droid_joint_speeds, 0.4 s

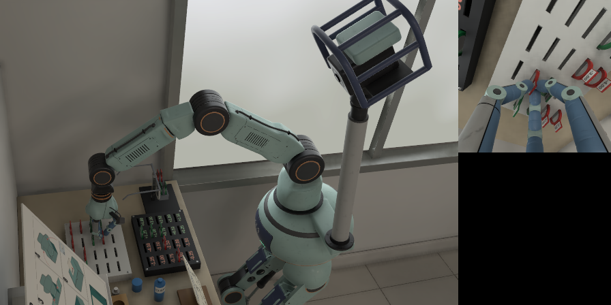R joints 3 45 75 1 52 -3, 589 -28 64, 1 0 -100, 100 0 1, 5, tips 0 -11 147, 9 6 147, -8 5 147. Torso joints 260. Base. Camera 751 1260 1383, -31 -74 -60, -95 30 12

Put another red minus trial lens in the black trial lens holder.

[-0.02, -0.23, 0.05, -0.01, 0.18, 0.02, 1.00, 0.000, 0.019, -0.011, -0.028, -0.019, -0.018, 0.025, -0.014, -0.018, 0.000, 0.000, 0.000, 0.000]
